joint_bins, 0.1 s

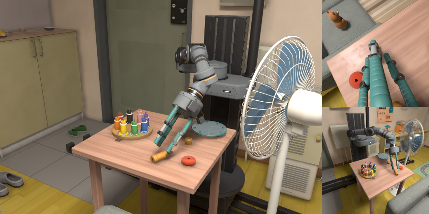R joints 67 -100 69 40 -63 60 33, 746 55 61, 65 -26 -71, 0 -94 35, 46. Torso joints 627. Base. Camera 1534 492 550, -81 -46 -36, -49 87 0

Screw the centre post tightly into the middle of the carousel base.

127 129 132 127 127 127 131 92 128 128 128 128
